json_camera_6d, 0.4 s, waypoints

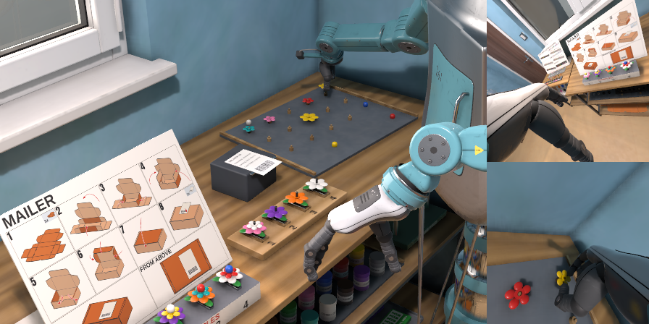R 247 -217 2282, 4 87 49, 17 -49 85, 9, tips 18 29 107, 18 63 108, 6 44 65. L 157 149 1109, 4 87 48, 100 -4 -1, 96, tips 15 12 123, 21 -106 124, 4 -106 125. Base. Camera 971, -4 -87 -49
{"right": {"position": [0.247, -0.217, 2.282], "rotation": [-0.985, -0.050, 0.168, 0.171, -0.490, 0.855], "gripper": 0.009, "thumb": [0.018, 0.029, 0.107], "index": [0.018, 0.063, 0.108], "middle": [0.006, 0.044, 0.065]}, "left": {"position": [0.157, 0.149, 1.109], "rotation": [-0.011, -0.483, 0.876, 0.999, -0.039, -0.009], "gripper": 0.096, "thumb": [0.015, 0.012, 0.123], "index": [0.021, -0.106, 0.124], "middle": [0.004, -0.106, 0.125]}, "base": [0.000, 0.000, 0.000]}

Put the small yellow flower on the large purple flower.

{"right": {"position": [0.204, -0.168, 2.131], "rotation": [-0.977, 0.140, -0.162, -0.209, -0.470, 0.858], "gripper": 0.000, "thumb": [0.018, 0.031, 0.105], "index": [0.019, 0.058, 0.106], "middle": [0.006, 0.044, 0.065]}, "left": {"position": [0.157, 0.150, 1.108], "rotation": [-0.011, -0.483, 0.875, 0.999, -0.039, -0.009], "gripper": 0.096, "thumb": [0.015, 0.012, 0.123], "index": [0.021, -0.106, 0.124], "middle": [0.004, -0.106, 0.125]}, "base": [0.000, 0.000, 0.000]}
